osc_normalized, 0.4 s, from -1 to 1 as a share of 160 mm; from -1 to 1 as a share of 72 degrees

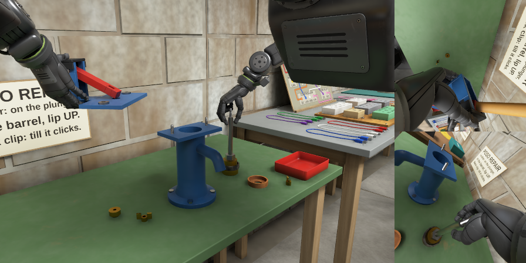R 545 -144 181, 0 -2 -100, 49 87 -2, 18, tips 14 25 104, 20 55 105, 5 55 105, -8 34 49, -18 34 44. L 516 333 350, 75 -66 -7, 12 3 99, 81, tips 13 10 103, 19 -95 102, 4 -94 105, -9 -96 100, -24 -82 89. Base. Camera -193 462 414, 81 -52 -27, -55 -84 -2

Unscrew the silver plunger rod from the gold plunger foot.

[-0.008, 0.009, -0.002, 0.001, 0.006, -0.434, 0.51, -0.006, -0.007, 0.007, 0.000, 0.008, 0.000, 0.000, 0.002, 0.006, 0.000, -0.010, 0.013, 0.002, -0.003, 0.015, 0.002, 0.004, -0.002, 0.000, 0.000, 0.000, -0.91, 0.000, 0.000, 0.000, 0.000, 0.000, 0.000, 0.000, 0.000, 0.000, 0.000, 0.000, 0.000, 0.000, 0.000, 0.000, 0.000, 0.000, 0.000]
